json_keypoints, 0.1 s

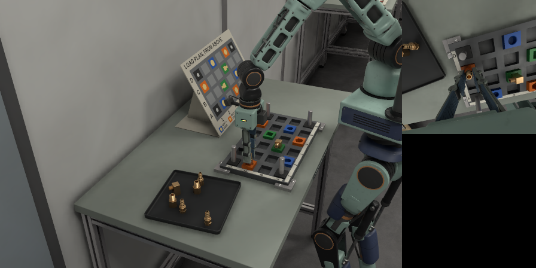R 264 422 64, -1 -1 -100, 27 -96 0, 21. Base. Camera -430 1372 871, 59 -62 -53, -74 -67 -4
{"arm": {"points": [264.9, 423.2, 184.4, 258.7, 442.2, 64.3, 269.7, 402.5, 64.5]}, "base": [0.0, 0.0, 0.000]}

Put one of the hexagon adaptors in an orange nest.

{"arm": {"points": [264.8, 423.0, 179.9, 260.1, 436.9, 59.8, 268.3, 407.6, 59.9]}, "base": [-0.1, 0.2, 0.000]}
